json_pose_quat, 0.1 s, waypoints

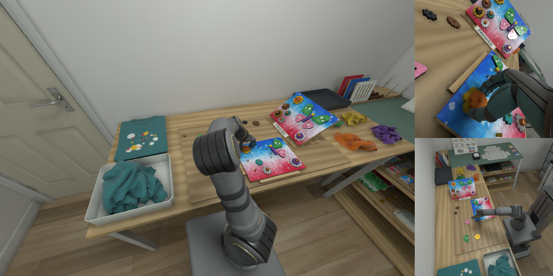R 432 -182 51, 0 0 -100, -2 -100 0, 36, tips 13 13 105, 18 62 106, 4 62 106. Base. Camera 17 139 623, 67 -17 -72, -25 -97 0
{"arm": {"position": [0.432, -0.182, 0.051], "rotation": [0.000, -1.000, 0.011, 0.000], "gripper": 0.036, "thumb": [0.013, 0.013, 0.105], "index": [0.018, 0.062, 0.106], "middle": [0.004, 0.062, 0.106]}, "base": [0.000, 0.000, 0.000]}

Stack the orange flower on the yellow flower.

{"arm": {"position": [0.434, -0.181, 0.067], "gripper": 0.054, "thumb": [0.013, 0.004, 0.105], "index": [0.018, 0.074, 0.106], "middle": [0.004, 0.074, 0.106]}, "base": [0.001, 0.001, 0.000]}
